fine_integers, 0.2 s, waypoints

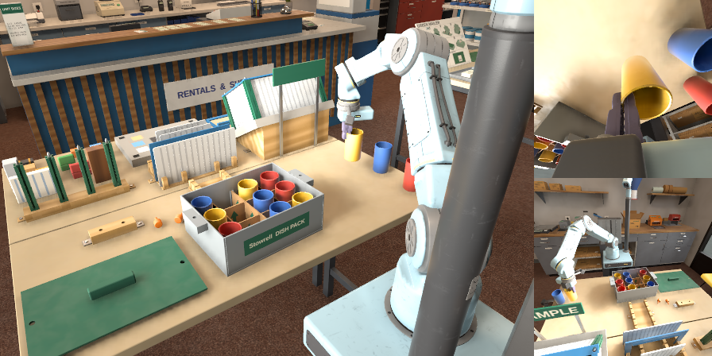R 622 -280 147, 0 -1 -100, -44 -90 1, 2. Base. Camera -241 535 661, 75 -44 -50, -53 -85 -3
62219,-27987,14714,30525,-7152,-32,223,0,0,0

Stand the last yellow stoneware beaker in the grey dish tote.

61488,-23920,18034,30532,-7140,-77,0,1,6,0
